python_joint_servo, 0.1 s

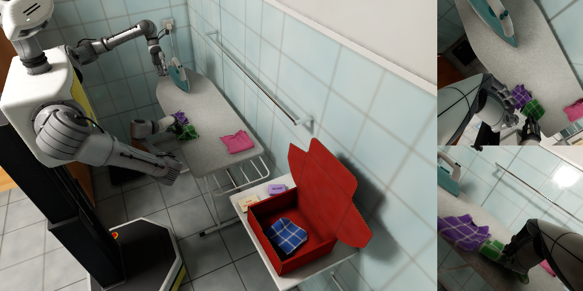R joints 41 0 -99 87 -27 -88 103, 462 218 63, 46 11 -88, 86 20 48, 0, tips 16 36 135, 25 51 135, 7 53 136, -12 51 131. L joints 8 69 5 101 102 -98 107, 503 484 261, 0 -93 -38, 1 -38 93, 22, tips 15 -31 134, 25 -69 136, 7 -70 135, -11 -70 131. Torso joints 898. Base. Camera 283 -881 999, 24 67 -70, 92 -39 -6
right.servo_j([0.719, -0.001, -1.726, 1.510, -0.476, -1.531, 1.794])
right.gripper.move(0.000)
right.move_thumb(0.016, 0.036, 0.135)
right.move_index(0.025, 0.051, 0.135)
right.move_middle(0.007, 0.053, 0.136)
right.move_ring(-0.012, 0.051, 0.131)
left.servo_j([0.136, 1.211, 0.084, 1.754, 1.777, -1.709, 1.867])
left.gripper.move(0.022)
left.move_thumb(0.015, -0.031, 0.134)
left.move_index(0.025, -0.069, 0.136)
left.move_middle(0.007, -0.070, 0.135)
left.move_ring(-0.011, -0.070, 0.131)
torso.move(0.898)
base.move(0.000, 0.000, 0.000)

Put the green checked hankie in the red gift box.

right.servo_j([0.746, 0.013, -1.701, 1.585, -0.436, -1.571, 1.754])
right.move_thumb(0.018, 0.054, 0.129)
right.move_index(0.023, 0.043, 0.131)
right.move_middle(0.006, 0.047, 0.133)
right.move_ring(-0.012, 0.052, 0.131)
left.servo_j([0.137, 1.213, 0.085, 1.754, 1.778, -1.710, 1.868])
left.move_thumb(0.015, -0.032, 0.134)
torso.move(0.897)
